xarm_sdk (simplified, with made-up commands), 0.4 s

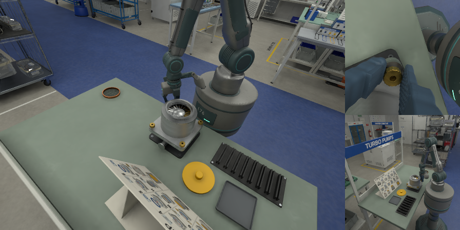R 300 -105 99, -13 7 -99, -88 44 15, 24. Base. Camera 783 330 647, -53 -49 -69, -74 67 10
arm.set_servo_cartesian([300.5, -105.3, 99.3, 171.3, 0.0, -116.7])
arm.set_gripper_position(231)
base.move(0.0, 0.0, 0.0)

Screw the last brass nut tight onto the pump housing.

arm.set_servo_cartesian([300.1, -104.1, 98.3, 171.3, 0.0, -124.1])
arm.set_gripper_position(0)
base.move(0.0, 0.2, 0.0)
